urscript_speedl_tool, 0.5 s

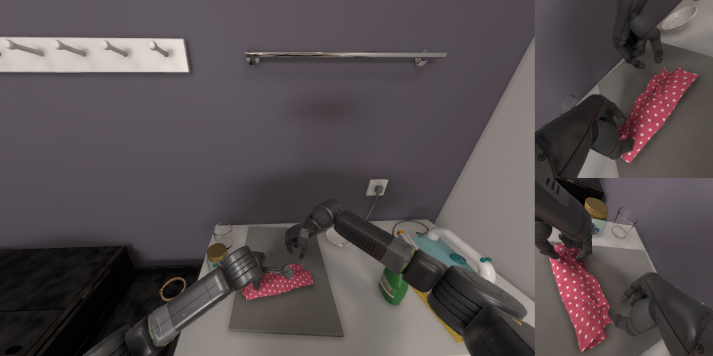R 103 531 454, 6 99 -15, -72 14 68, 13, tips 15 27 124, 15 67 125, 7 44 74, -10 40 66, -21 39 60. L -30 550 369, 0 100 0, -11 0 -99, 17, tips 15 -25 124, 15 -70 125, 7 -43 74, -10 -40 66, -21 -39 59. Base. Camera 822, 0 45 90, 100 0 0

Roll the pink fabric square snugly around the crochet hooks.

speedl(in_tool([0.000, 0.000, 0.000, 0.00, 0.00, 0.00]), a=5) # right
rq_move(220) # right
set_thumb([0.000, 0.000, 0.000]) # right
set_index([0.000, 0.000, 0.000]) # right
set_middle([0.000, 0.000, 0.000]) # right
set_ring([0.000, 0.000, 0.000]) # right
set_little([0.000, 0.000, 0.000]) # right
speedl(in_tool([0.000, 0.000, 0.000, 0.00, -0.01, 0.00]), a=5) # left
rq_move(239) # left
set_thumb([0.000, -0.010, 0.000]) # left
set_index([0.000, 0.011, 0.000]) # left
set_middle([0.000, 0.000, 0.000]) # left
set_ring([0.000, 0.000, 0.000]) # left
set_little([0.000, 0.000, 0.000]) # left
set_base([0.000, 0.000, 0.000])
